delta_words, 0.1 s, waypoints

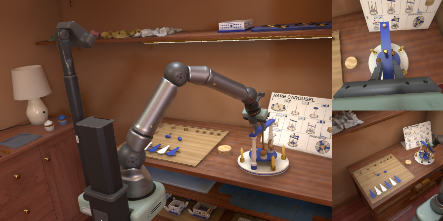R 398 604 1415, 34 86 38, 76 -1 -65, 29. Camera 1594, -3 32 95, 100 10 0

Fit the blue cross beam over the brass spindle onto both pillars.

R right 0 tipaway 0 open 15
